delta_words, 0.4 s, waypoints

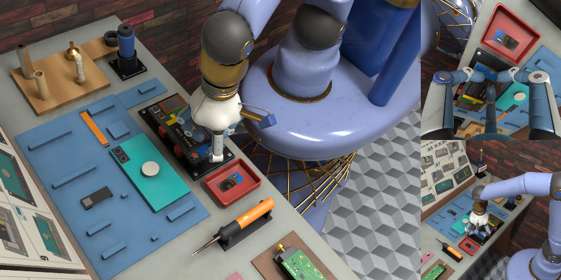R 65 656 493, 0 100 1, -79 1 -61, 26, tips 0 -21 133, 18 10 133, -18 11 133. Camera 707, 8 79 61, 100 -10 0

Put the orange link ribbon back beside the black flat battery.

R left 145 down 3 away 35 tipnear 2 tipleft 2 close 1t500499500i500500500m500500500
